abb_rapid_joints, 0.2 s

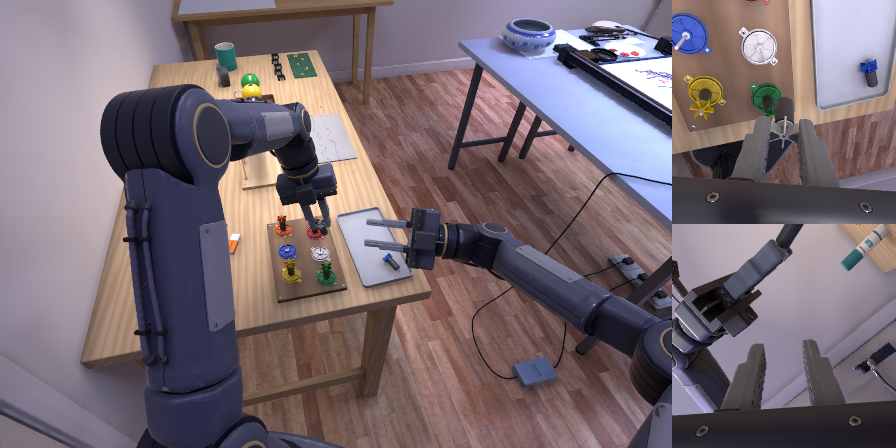R joints 9 84 52 65 23 60 21, 502 183 196, -34 94 4, -63 -19 -75, 29. L joints 4 33 -15 80 4 66 10, 517 304 157, -1 -26 -96, 47 -85 23, 21. Torso joints 509. Camera 46 36 723, 62 30 -73, 44 -90 0
T_ROB_R: MoveAbsJ [9.5,84.1,51.6,65.2,22.8,59.5,21.1], vmax, fine, tool0;
T_ROB_R: g_MoveTo 28.8;
T_ROB_L: MoveAbsJ [4.3,33.5,-14.7,80.3,3.7,66.2,10.1], vmax, fine, tool0;
T_ROB_L: g_MoveTo 21.2;
Set_torso [509.1];

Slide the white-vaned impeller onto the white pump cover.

T_ROB_R: MoveAbsJ [9.5,84.2,51.6,65.1,22.8,59.6,21.1], vmax, fine, tool0;
T_ROB_L: MoveAbsJ [2.6,41.7,-17.1,69.8,-0.1,75.3,14.7], vmax, fine, tool0;
T_ROB_L: g_MoveTo 0.2;
